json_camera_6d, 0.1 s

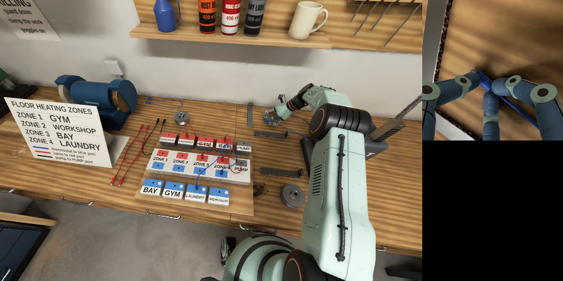R 344 -118 891, -42 37 83, 83 53 18, 12, tips 0 -25 147, 9 3 143, -8 2 143. Base. Camera 675, 0 -58 -82
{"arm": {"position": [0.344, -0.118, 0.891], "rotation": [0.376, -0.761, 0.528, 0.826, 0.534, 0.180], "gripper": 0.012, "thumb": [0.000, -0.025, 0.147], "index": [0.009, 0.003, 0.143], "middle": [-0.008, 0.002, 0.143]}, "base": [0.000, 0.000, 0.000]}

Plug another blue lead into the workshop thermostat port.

{"arm": {"position": [0.344, -0.128, 0.878], "rotation": [0.376, -0.761, 0.528, 0.827, 0.533, 0.180], "gripper": 0.000, "thumb": [0.000, -0.025, 0.147], "index": [0.002, 0.002, 0.139], "middle": [0.000, 0.001, 0.139]}, "base": [0.000, 0.000, 0.000]}
